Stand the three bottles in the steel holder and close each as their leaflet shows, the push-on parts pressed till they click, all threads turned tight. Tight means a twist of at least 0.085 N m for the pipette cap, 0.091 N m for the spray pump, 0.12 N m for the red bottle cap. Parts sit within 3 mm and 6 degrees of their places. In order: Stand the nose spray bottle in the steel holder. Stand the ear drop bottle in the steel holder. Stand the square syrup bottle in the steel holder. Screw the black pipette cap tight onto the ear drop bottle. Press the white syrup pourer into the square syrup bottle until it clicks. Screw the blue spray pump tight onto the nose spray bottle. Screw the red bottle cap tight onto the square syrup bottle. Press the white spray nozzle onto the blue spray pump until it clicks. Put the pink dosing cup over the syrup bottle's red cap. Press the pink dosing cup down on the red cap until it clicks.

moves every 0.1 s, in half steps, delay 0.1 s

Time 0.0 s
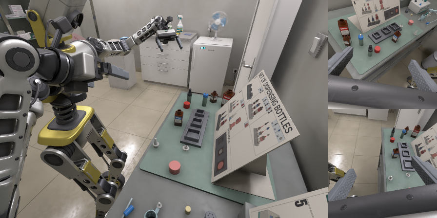C534 R466551356538553576592469476110e424584285 L515564490533553422408502462110e436572532

hold
B500500495
B498500484
B496500468
L501500498 B495500453
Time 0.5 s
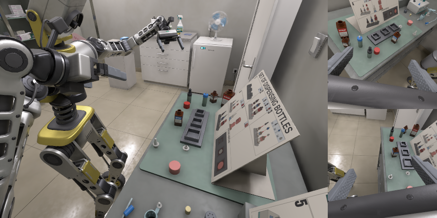C534 R464551354540553575591469473110e421584284 L518564487531553421406502465110e438572531

R499500497 L501500496 B494500442
B493501435
R498500499 B492501430
B492500430
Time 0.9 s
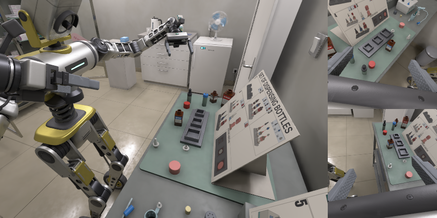C534 R450551343553553566585469457110e398585283 L527564464516553417402502482110e455573523

B493500435
B494500444
B495501455
B496500469
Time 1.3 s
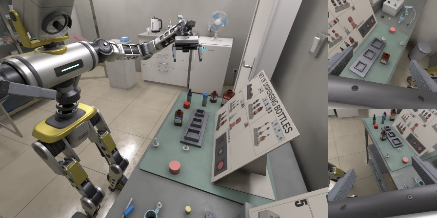C534 R434551334565552555575469442110e370585285 L532564439500553415400502501110e474572510

R502500501 L499500502 B498500484
L499500504
R502500501
L501500503
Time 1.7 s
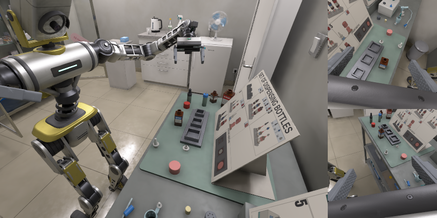C534 R430551333567553552572469439110e362585287 L532564434497553415400502505110e478572506

R500500500
hold
hold
L497524491500502500500
L490550480502504501460
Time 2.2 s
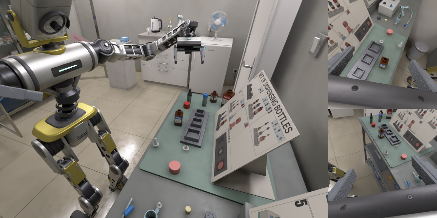C534 R431551333567553553573469439110e362584287 L532564434497553415400502505110e478572506

L485578468504508501460
L482596463504510501472
L480610458504512501500
L478614455506512500500
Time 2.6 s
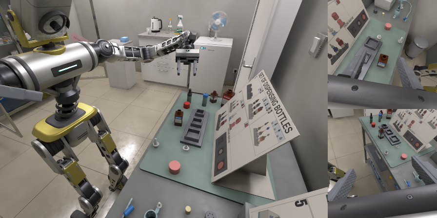C534 R430551333567553553573469439110e362584287 L529579428492555417401501510062e476577506

L478610455506512500500
L479598460504510499500
L486576466504508501500
L489552474
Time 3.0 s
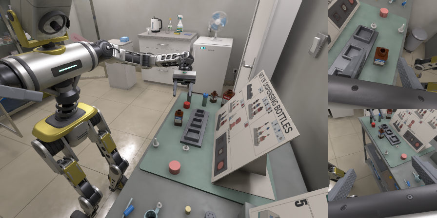C534 R430551333567553552573469439110e362584287 L525603418485558420402501519062e475587502

L497526484503502499500
hold
L500500500500500500500
hold
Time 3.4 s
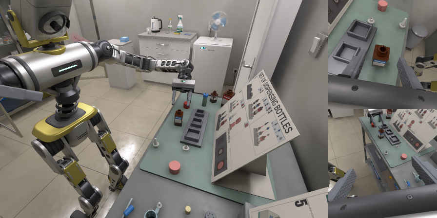C534 R430551333567553552573469439110e362584287 L523610415483559421402500522062e476590500

L500502500
L499512489
L495528477
L493538468
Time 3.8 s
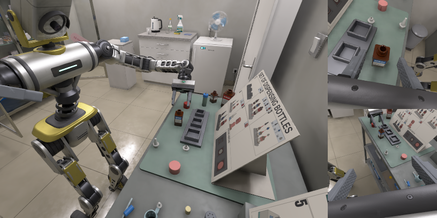C534 R430551333567553552573469439110e362584287 L523611414483559421402500521062e475591499

L494542467
L493538468
L496532474
L497522482
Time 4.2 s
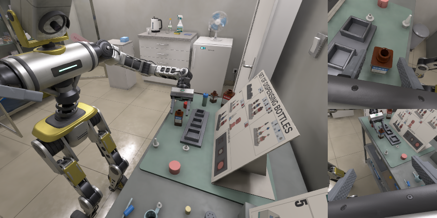C534 R430551333567553553573469439110e362584287 L522619407483559421402500521062e476595496

L499512489500500500460
L499506496500500500460
L499502497500500500460
L498500499500500500490
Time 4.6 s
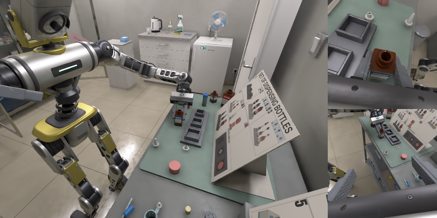C534 R430551333567553552573469439110e362584287 L521623404483559421402500522037e476597494

L500496500500500500490
L502476501500500500490
L507454498500502500500
L535448494500510500500
L564452489500518500500
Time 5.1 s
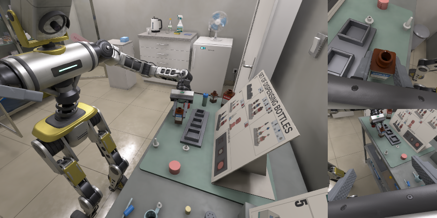C534 R430551333567553553573469439110e362584287 L522618404482559421402500522037e477596494

L581460483500518500500
L579472483501514498500
L559494487
L536512492500502500500
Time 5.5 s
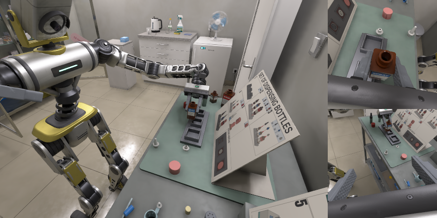C534 R431551333567553552573469439110e362584287 L537609401472559424406500534037e490590477

L518514497
hold
hold
hold
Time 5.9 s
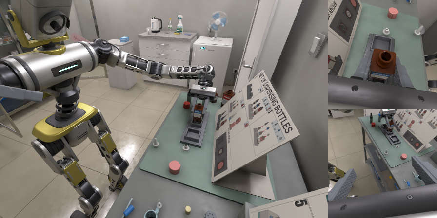C534 R430551333567553552573469439110e362584287 L542611400472559424406500535037e493589471

L501508503
L501514503
L501518503
L501518503
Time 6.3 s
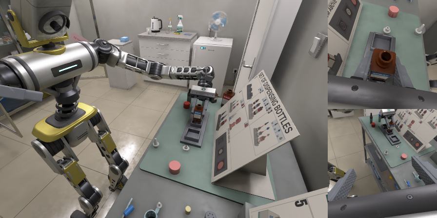C534 R430551333567553552573469439110e362584287 L542613400472559424406500535037e492589471

L500518500
L498516499
L500518500
L500518500
